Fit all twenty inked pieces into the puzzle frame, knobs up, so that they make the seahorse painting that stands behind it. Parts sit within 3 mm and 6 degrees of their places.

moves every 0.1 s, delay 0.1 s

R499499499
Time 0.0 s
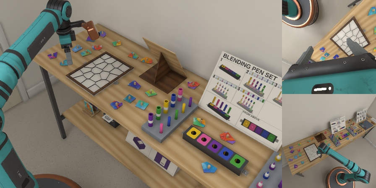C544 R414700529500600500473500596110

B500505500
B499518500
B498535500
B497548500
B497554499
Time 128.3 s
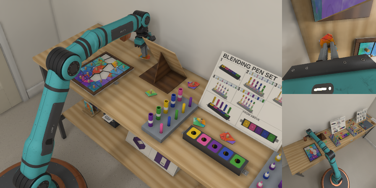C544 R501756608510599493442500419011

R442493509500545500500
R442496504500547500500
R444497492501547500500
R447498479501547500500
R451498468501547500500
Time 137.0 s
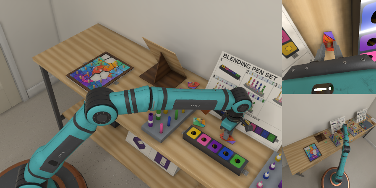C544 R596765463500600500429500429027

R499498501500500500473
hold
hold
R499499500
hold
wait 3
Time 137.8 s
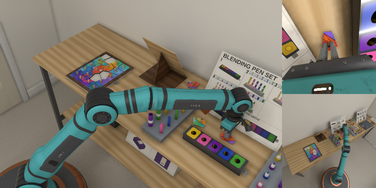C544 R596764463500600500429500429011

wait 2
R499488500
R497474501
R491453505
R482441512
R468439522
R456447531
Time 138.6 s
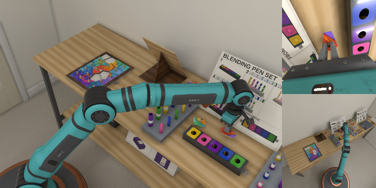C544 R594751464500600500429500429011

R445459539
R439469544
R436480546
R435487546
R434493547
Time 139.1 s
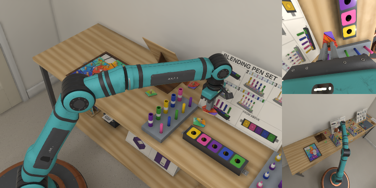C544 R571734481500600500429500429011

R434497547
R434498547
R434499547
R434498547501502500500
R434499547501504500500
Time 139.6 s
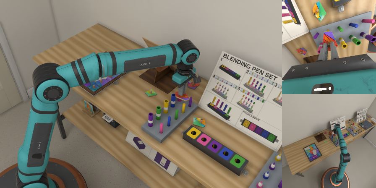C544 R542733503501600500429500429011

R434498547501508500500
R434499547501512501500
R434499547501514501500
R434499547500515501500
R434498546500515501500
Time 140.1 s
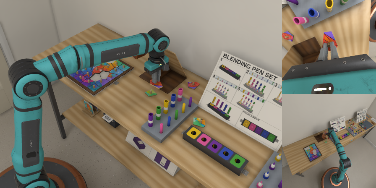C544 R516733522501600500422500437011

R434498547501515500500
R434498546501515500500
R434499547501515500500
R434500547501515501500
R435502547501514501500
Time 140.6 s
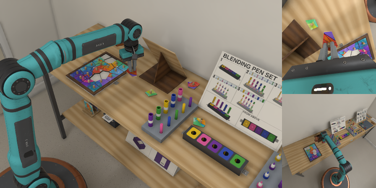C544 R484733546501600499409501459011

R435507546501514501500
R437514545501515500500
R442528541501515500500
R450541536501515500500
R465548525501512501500
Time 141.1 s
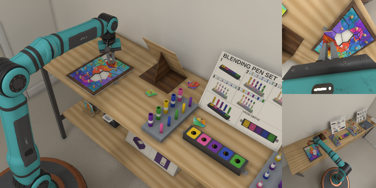C544 R455738566501600499402501481011

R480548515501508501500
R492540506501504501500
R497529501
R499515500
hold
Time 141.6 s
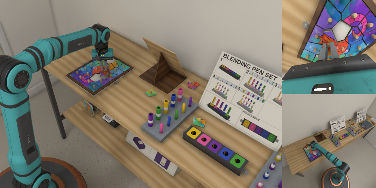C544 R446758574500600500400500493011

hold
R500498499
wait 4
R500498498
hold
hold
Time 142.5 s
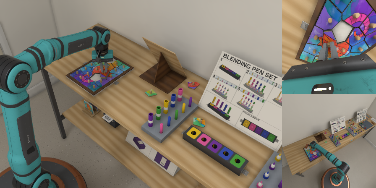C544 R446759574500600500400500493011

hold
R499502499
R499506499
R499508499
R500507499
R499504498
